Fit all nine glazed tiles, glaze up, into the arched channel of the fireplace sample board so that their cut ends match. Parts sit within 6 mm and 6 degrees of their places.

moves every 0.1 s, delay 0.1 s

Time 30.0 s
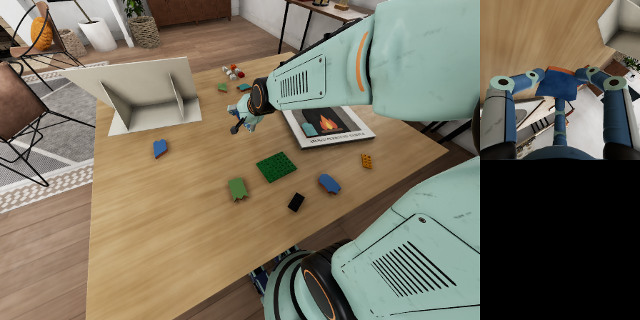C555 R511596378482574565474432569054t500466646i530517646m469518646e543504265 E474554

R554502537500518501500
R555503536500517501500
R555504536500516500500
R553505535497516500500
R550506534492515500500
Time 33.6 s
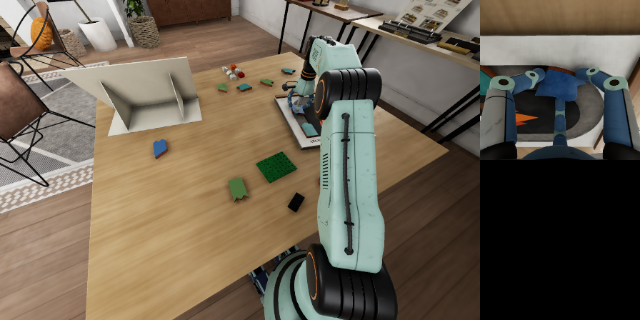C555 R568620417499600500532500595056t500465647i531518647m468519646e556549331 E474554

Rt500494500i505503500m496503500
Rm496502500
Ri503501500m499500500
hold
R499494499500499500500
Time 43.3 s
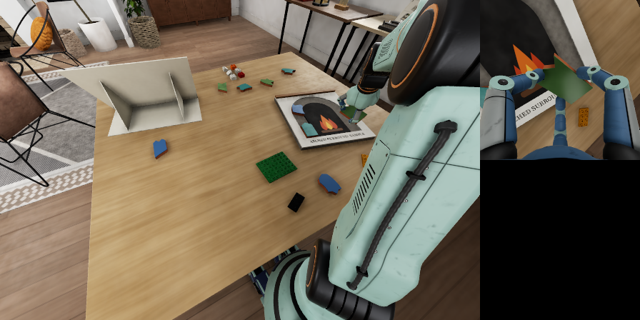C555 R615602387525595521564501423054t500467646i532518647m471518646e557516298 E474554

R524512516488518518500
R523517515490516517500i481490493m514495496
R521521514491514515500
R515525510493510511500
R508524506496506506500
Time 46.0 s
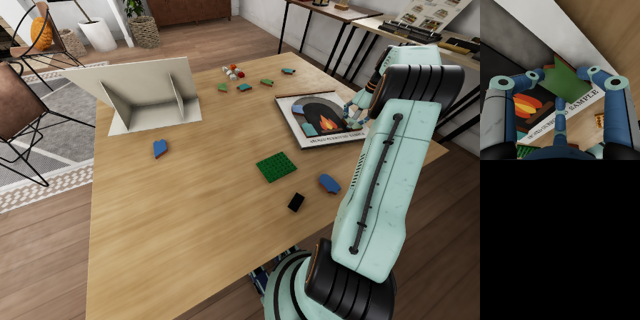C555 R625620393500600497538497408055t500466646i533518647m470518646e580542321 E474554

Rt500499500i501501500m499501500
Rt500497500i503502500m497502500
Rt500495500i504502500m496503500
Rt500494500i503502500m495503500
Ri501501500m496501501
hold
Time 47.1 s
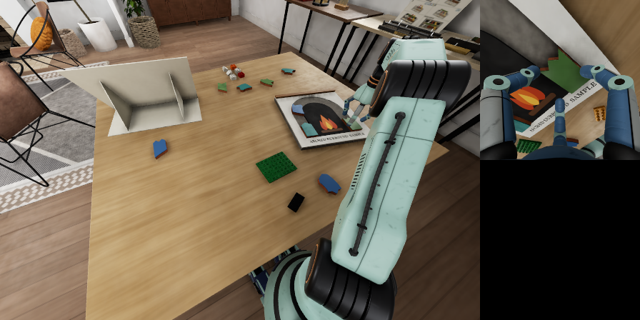C555 R619610392504600503540501408071t500456647i538522647m462522647e575536317 E474554

R466476493515497489500
R467484493517496488500
R469489494519494487500
R468491493520493487500
R467493492519492488500
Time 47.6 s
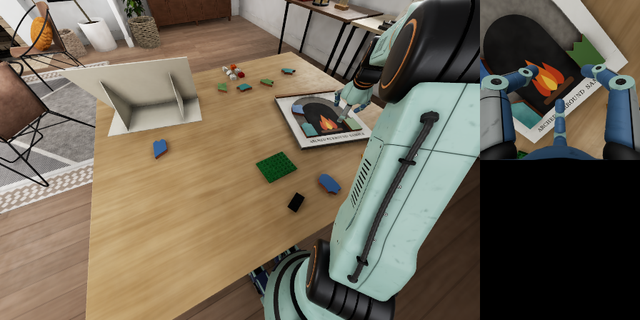C555 R602602389525589538551521417072t500456647i538522647m462522647e554514295 E474554

R465494492519490489500
R458494492516489491500
R450494491513488494500
R443494490508487498500
R442494490503487501500
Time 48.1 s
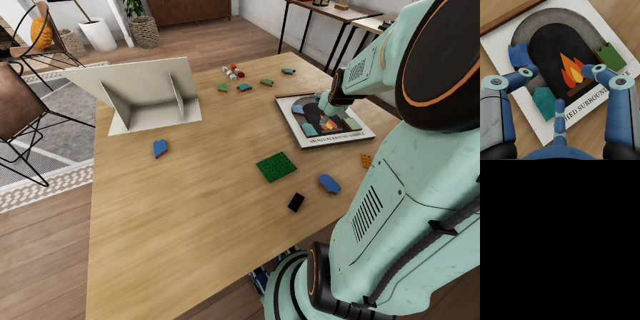C555 R580599385524574562569532435072t500456647i538522647m462522647e543506275 E474554

R439495491500488503500
R438496491500489504500
R438497491500489505500
R439498491500488505500
R439499491500488506500
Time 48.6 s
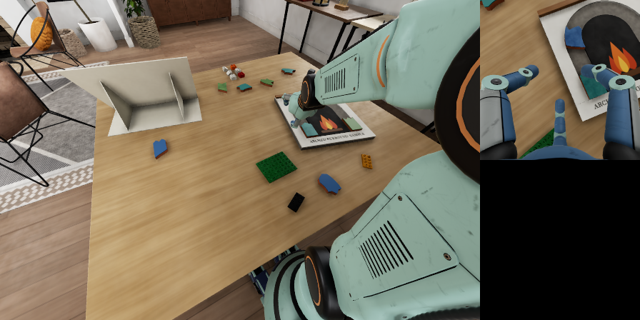C555 R547596380506574567579538452072t500456647i538522647m462522647e542504263 E474554

R438499491500489506500
R437500491499489506500
R436500491499488506500
R437500491498488506500
R436500491498488506500
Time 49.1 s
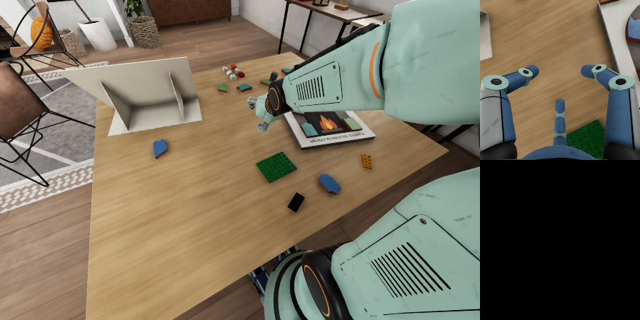C555 R513596374484574565583545468072t500456647i538522647m462522647e544504262 E474554

R437501491498489506500
R436502491497489506500
R437503491497489506500
R437503491497489506500
R436503491497490505500
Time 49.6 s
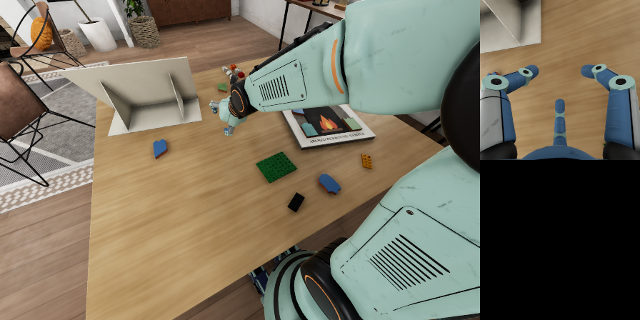C555 R477596368463574556583553484072t500456647i538522647m462522647e542505269 E474554

R435504491497490505500
R437505491497491504500
R439506491495492502500
R444506492490492496500
R452506495485493491500
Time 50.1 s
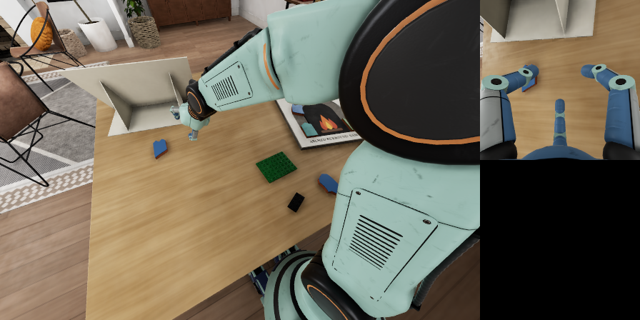C555 R448599363455578544584553491072t500456647i538522647m462522647e530510281 E474554

R459505497483494488500
R465505497483494486500
R469505497484494484500
R471507498487494483500
R473508498490495483500
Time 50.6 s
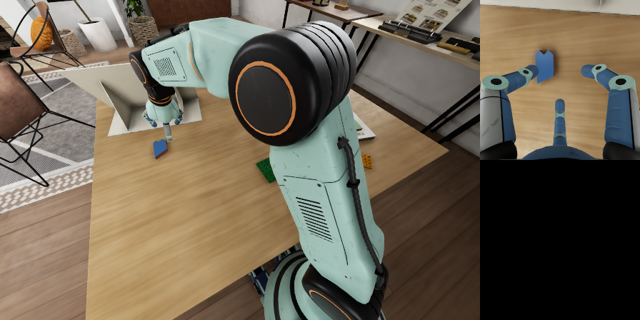C555 R429602360477596514596525490072t500456647i538522647m462522647e509526296 E474554

R474510498491496484500
R475512498492497487500
R479514498494498490500
R485517498497499493500
R491519499499500497500
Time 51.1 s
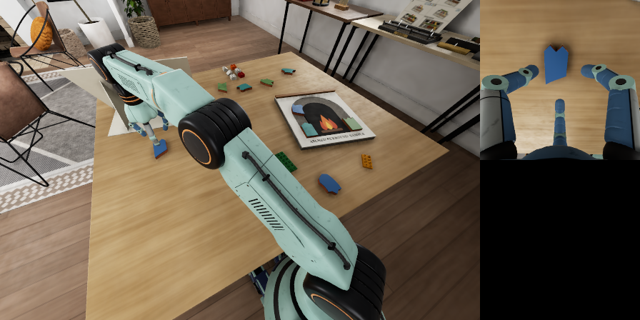C555 R418610358499600501600501493072t500456647i538522647m462522647e487555305 E474554

R496512500499500499500
hold
hold
hold
R500509498
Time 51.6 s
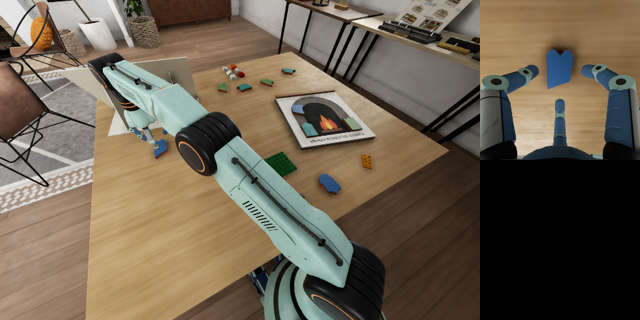C555 R417613358500600500600500494072t500456647i538522647m462522647e485559306 E474554

R501519497501498500500
R501522497
R501521499
R500516500
R500510500
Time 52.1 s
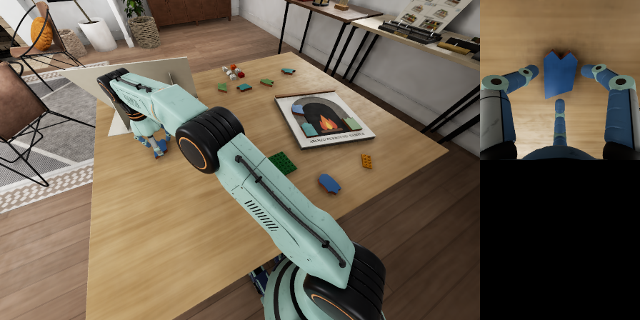C555 R417623357500600501600500495072t500456647i538522647m462522647e487556305 E474554

hold
R500501500
Rt500505500i495498500m505498500
hold
Rt500505500i495498500m505497500
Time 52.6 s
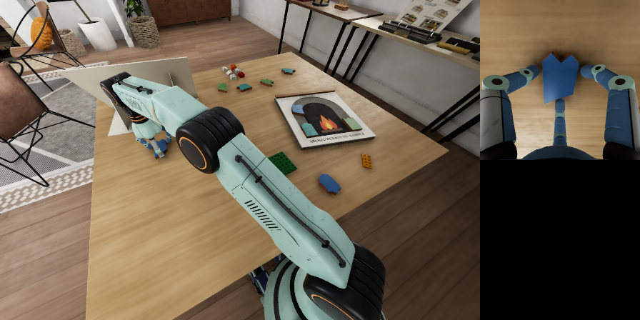C555 R417624357500600501600500495066t500459647i535521647m465521647e487556305 E474554

Rt500505500i495497500m504497500
Rt500505500i495497500m505497500
Rt500506500i495497500m505497500
Rt500503499i497498499m504498499
Rt500508498i490494497m510494497
Rt500513496i484490494m516490494
Rt500514496i483490494m517490494
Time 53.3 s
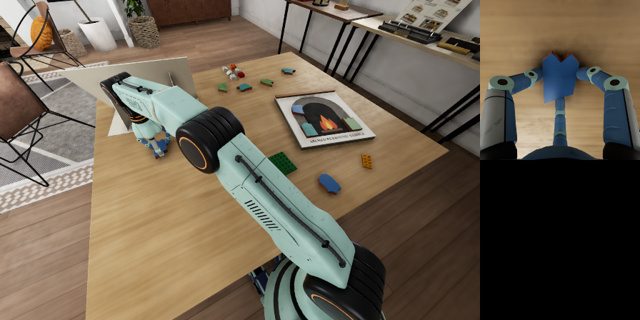C555 R417624357500600501600500495055t500464647i530518647m470518647e487556305 E474554

hold
hold
R501487500500499501500
R502474501500496501500
R507464502502488503500
R512461503504480506500
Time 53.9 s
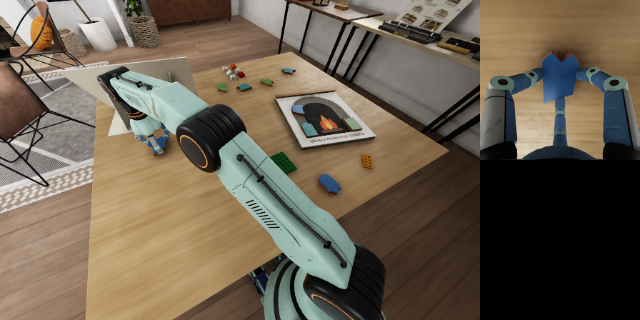C555 R419615358498600502600502504054t500465647i530518646m470518646e490551304 E474554

R519464504506477509500
R523471505509477511500
R526477506512477512500
R529481506514478511500
R530485506517478509500i485489494
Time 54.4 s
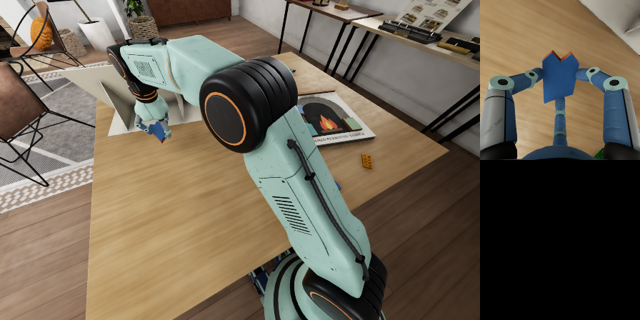C555 R429601361477596513589515543054t500465647i530518646m470518646e511525295 E474554

R529489506520479507500
R529491506522479504500
R529493506523480502500
R529494506523481499500
R529495506524481497500
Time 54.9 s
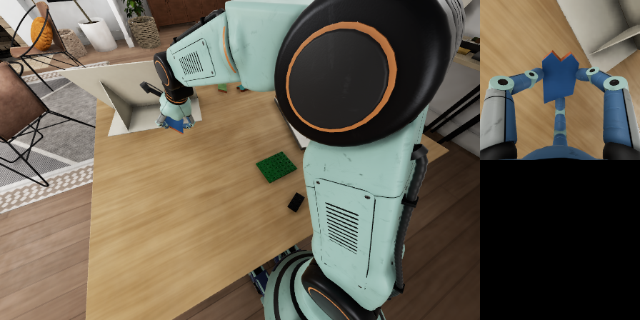C555 R446595366458582539561494579054t500465647i530518646m470518646e529511283 E474554

R530495507523482494500
R531496508523483491500
R532496509521484488500t500514496m515490495
R534496509518484485500
R537495510516486483500
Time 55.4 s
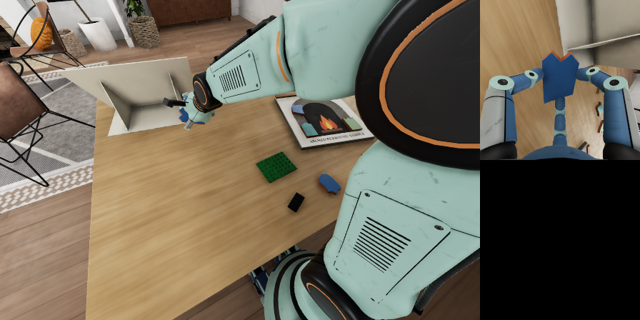C555 R461592370455571555533456584054t500465647i530518646m470517646e538507275 E474554

R537496510513488483500
R531497509509491486500
R524497508506495490500
R514498504503498494500
hold
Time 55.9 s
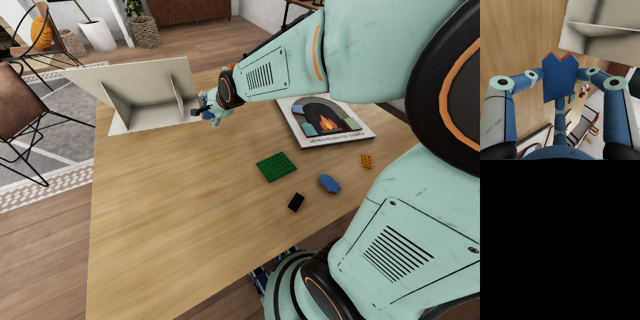C555 R477590375463570561504436577054t500465647i530518646m470517646e541505271 E474554

R501500501
hold
hold
Ri486489495
B500499501
B499496502
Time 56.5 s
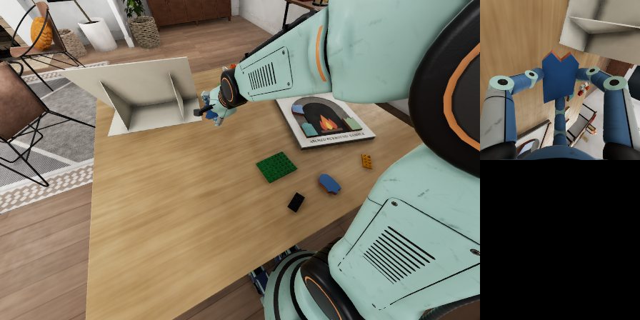C555 R478590375463570561504436577054t500465647i530517646m470517646e541505271 E474554

B498493503
B497490504
B496487505
B496484507
B496481508
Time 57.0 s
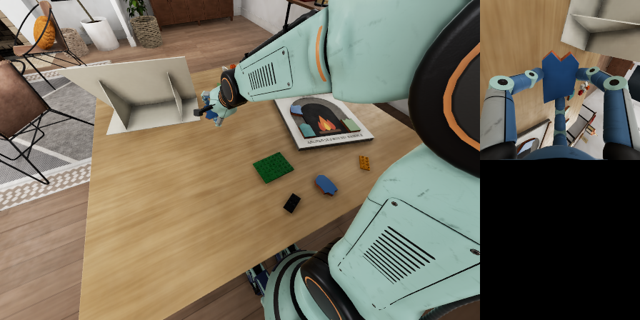C555 R478590375463570561504436577054t500465647i530517646m470517646e541505271 E474554

B495479509
B494476510
B493474511
B493472512
B492470513
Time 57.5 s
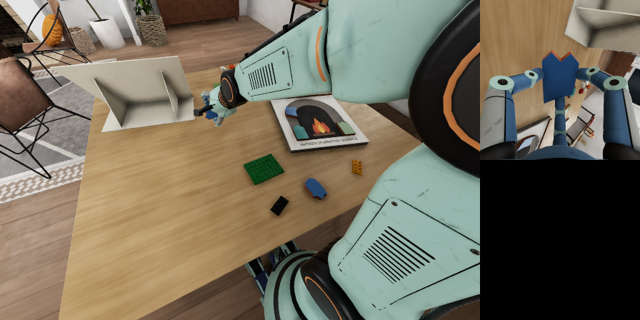C555 R478590375463570561504436577054t500465647i530517646m470517646e541505271 E474554

B492468514
B491466515
B491465515
B491463516
Ri486488495m514489495 B491463516
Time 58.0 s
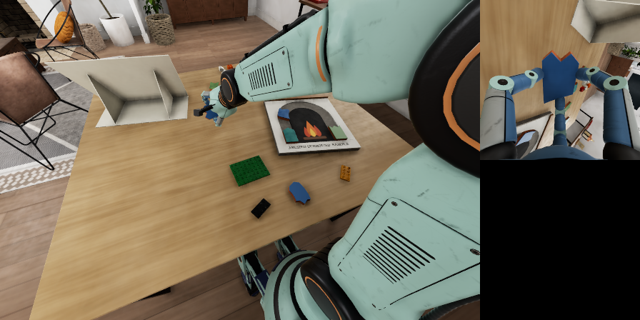C555 R478590375463570561504436577054t500465647i530517646m470517646e541505271 E474554

B491462516
B490461517
B490461517
B490461517
B490460517
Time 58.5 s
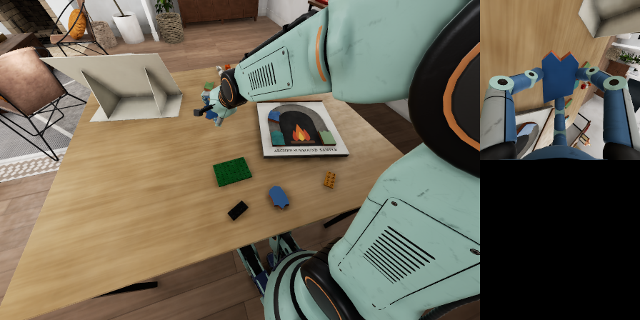C555 R478590375463570561504436577054t500464647i530517646m470517646e541505271 E474554

B491460516
B491461516
B490462517
B490463516
B491464515
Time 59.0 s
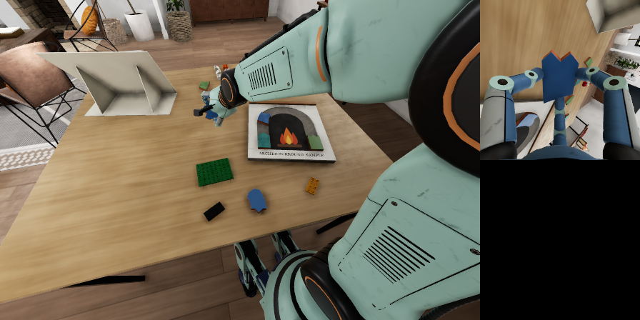C555 R478590375463570561505436577054t500464647i530517646m470517646e539505271 E474554

B492466515
B492467514
B492469513
B493471513
B493472512
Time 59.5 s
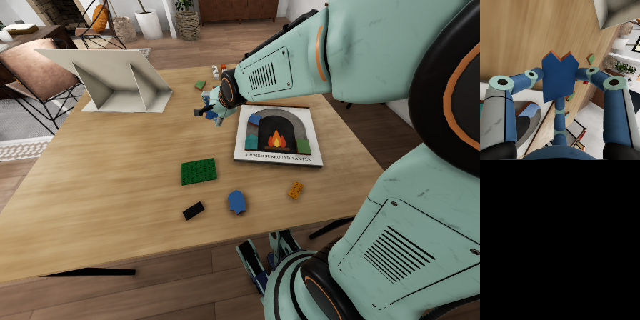C555 R478590375463570561504436577054t500464647i530517646m470517646e541505271 E474554

B493475511
B494477510
B495480509
B496483507
B496485506
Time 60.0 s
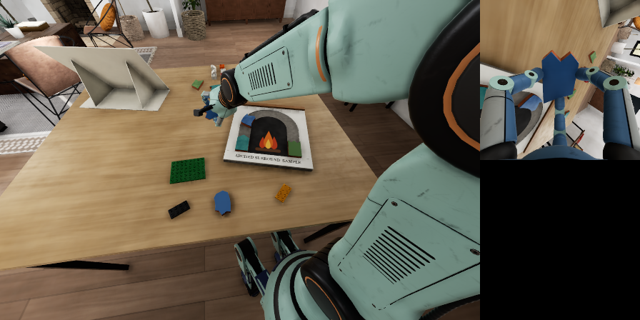C555 R478590375463570561505436577054t500464647i530517646m470517646e541505271 E474554

B497488505
B498491504
B498494503
hold
hold
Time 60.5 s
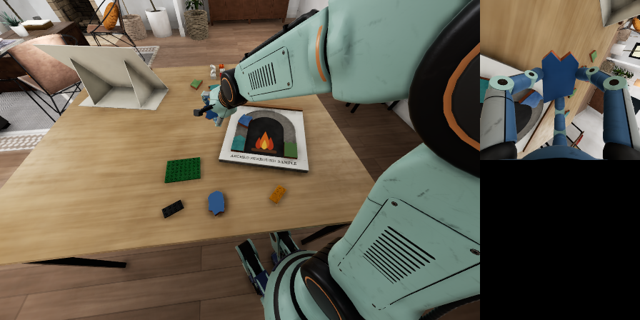C555 R478590375463570561505436577054t500464647i530517646m470517646e540506271 E474554

hold
Ri487488495m514490495
hold
hold
R511500500501500498500
R523501499503499495500
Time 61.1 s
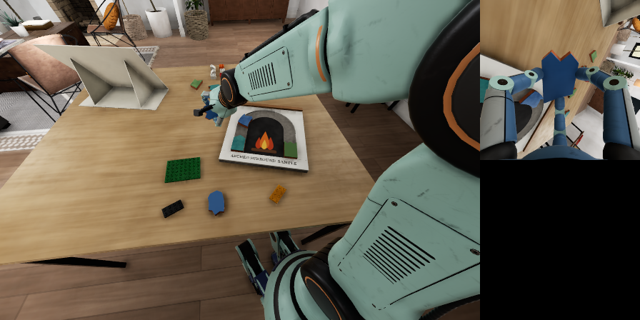C555 R478590375463570561504436577054t500464647i530517646m470517646e541505270 E474554

R535501498505497490500
R544502499506495486500
R548502500506493483500
R550503500506491480500
R549503499506490478500
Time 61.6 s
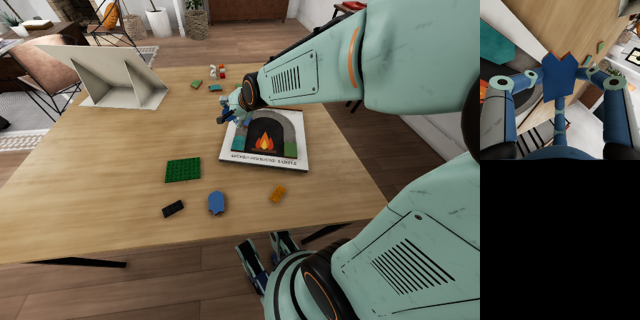C555 R500591375474571565482430569054t500464647i530517646m470517646e544504263 E474554

R548504499504489477500
R546504500501489478500
R546505501498489477500
R543505501492490478500
R539505501485491480500
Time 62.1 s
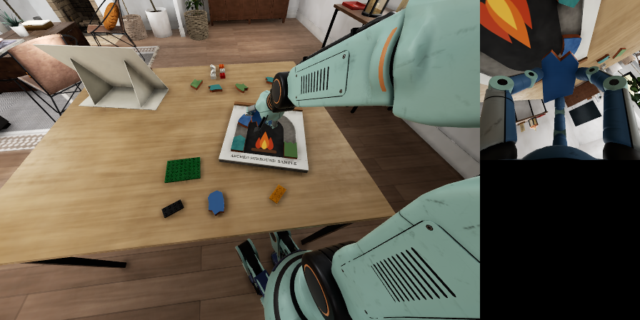C555 R525594374490577563441444559054t500464647i530516646m470517646e543503260 E474554

R535506502479492483500
R532508503476493487500
R532511502475494492500
R532515502474496497500
R530523502475495500500
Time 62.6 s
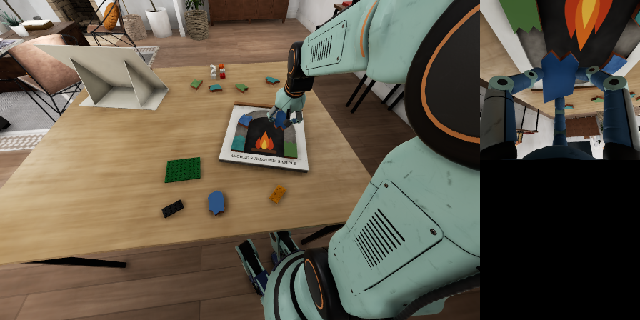C555 R544599374503596528423485562054t500464647i530516646m470517646e542508279 E474554

R526530502478493502500
R517530501486494502500
R508526501494495501500
R502515500498497500500
hold
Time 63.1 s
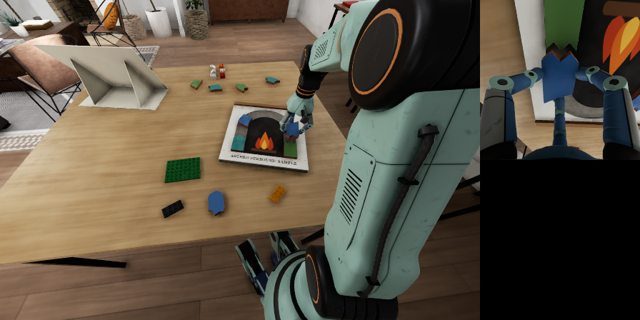C555 R553614374500600500417500556054t500464647i530516646m470517646e544515296 E474554

hold
hold
R499501499
R498503498
R499507499500501500500
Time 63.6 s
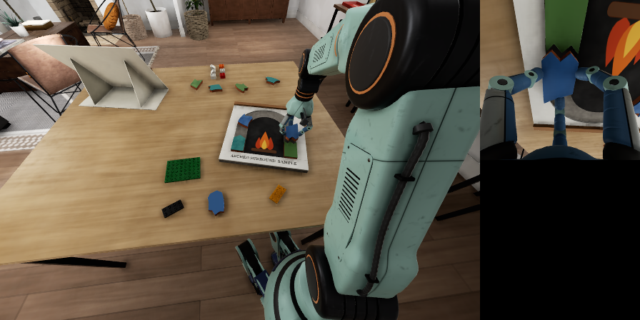C555 R553615374500600500417500556054t500464647i530516646m470517646e544515295 E474554

R500509500
R500510500
R500509499
R500506500t500515495m513489495
R500503500
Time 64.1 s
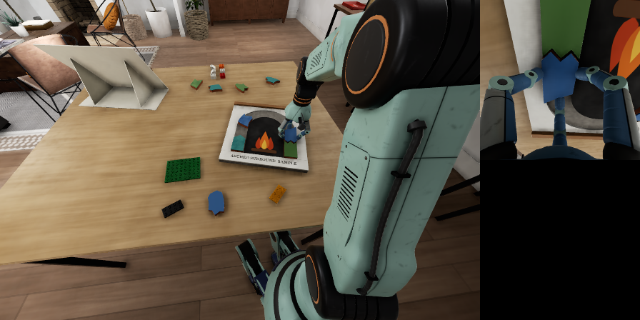C555 R553620374500600500417500556054t500464647i530516646m470517646e544516297 E474554

R500502499
hold
R500500499
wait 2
Rt500512497i490491497m510492497
Rt500504499i497497499m503497499
Rt500499500i501501500m499500500
Rt500497500i503502500m497501500
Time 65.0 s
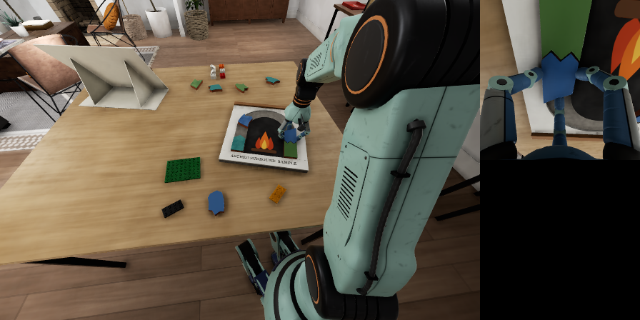C555 R553620373500600500417500556055t500463647i531517646m469517647e544516297 E474554

Rt500497500i503502500m497502500
hold
Ri502501500
hold
R500498500
R499489499t500501500
R497477496501501500500t500497500i504502500m496503500
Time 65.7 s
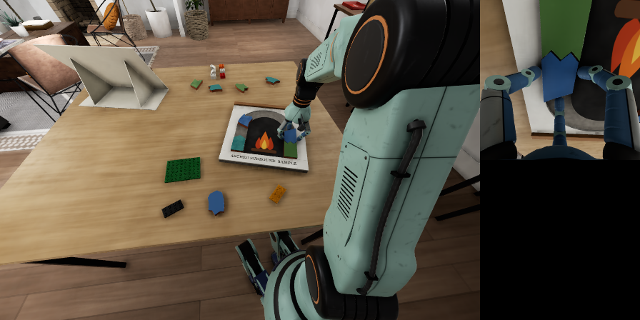C555 R552619373500600500417500556063t500459647i534519646m466519647e544515296 E474554

R490466489506504499500i504503500
R482461481511507499500
R474467473516506499500
R469475469520504499500
R470484473523501501500
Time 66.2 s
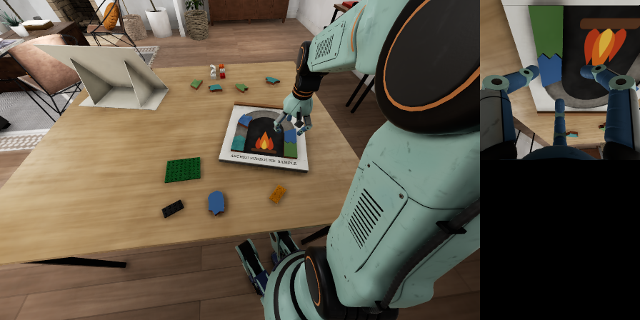C555 R543602364502598520422489562071t500457647i538522646m462521647e542505268 E474554

R474491481525500504500
R475495488525500507500
R472496490523501511500
R465496491516503515500
R456496489509504519500
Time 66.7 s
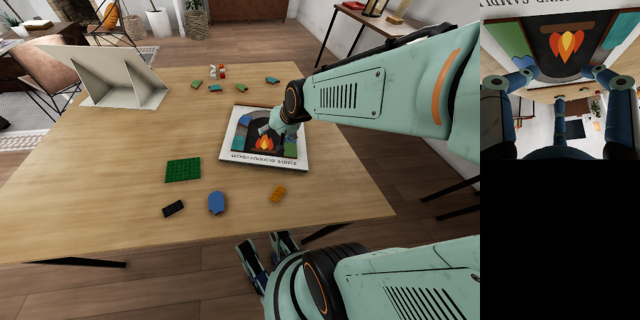C555 R528597356492580559428454552071t500457647i538522646m462521647e547503245 E474554

R451498486501505521500
R450499483495506520500
R451500479492506520500
R453501475490505519500
R456502470487505517500
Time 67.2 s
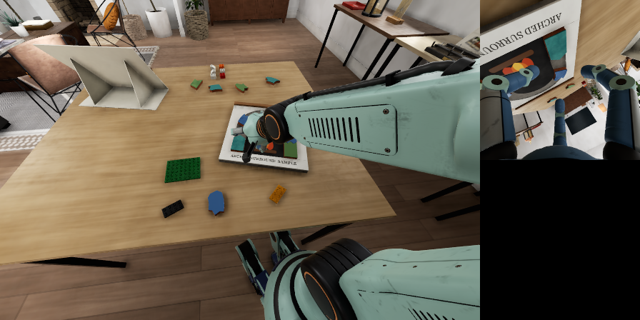C555 R503596347471575559455434561071t500457647i538522646m462521647e555503244 E474554

R459503465484506514500
R467503462480506508500
R475503461477505502500
R481504462475504496500
R486505464475503490500
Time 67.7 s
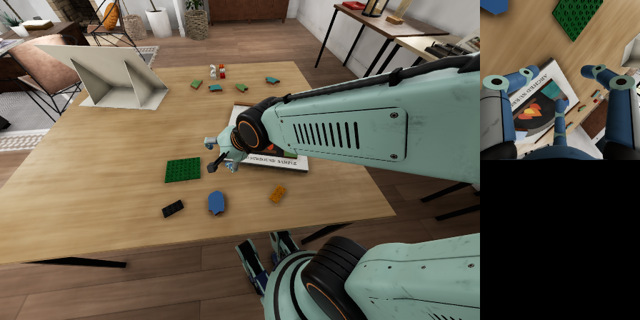C555 R485598327465586536473454584071t500457647i538522646m462521647e560503249 E474554

R490507464478500484500
R493509462481497481500
R495516460485497481500
R497523463489498483500
R498526474493500489500
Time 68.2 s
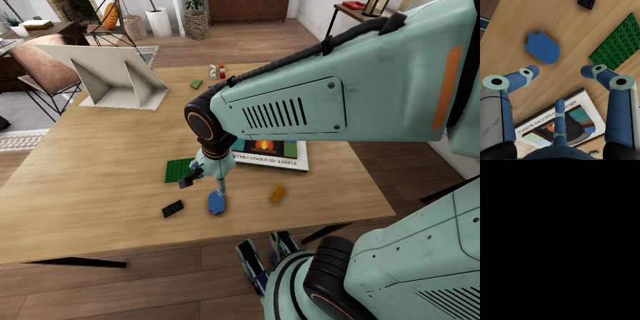C555 R482605305493600505465493593071t500457647i538522646m462521647e552503263 E474554

R499524487496502495500
R500515495
R500505498
hold
hold
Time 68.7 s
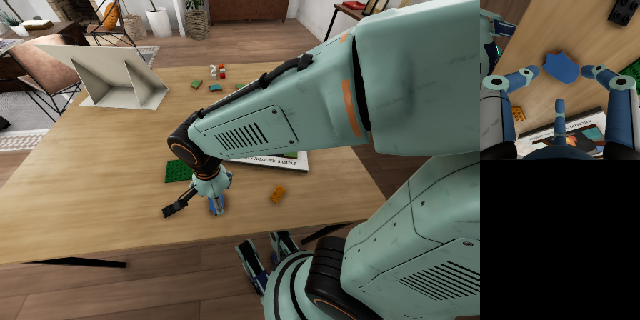C555 R482613300501600500466500594071t500457647i538522646m462521647e547504266 E474554

R498509499500499501500
R497519497500498501500
R498522498
R499521499
R500516500
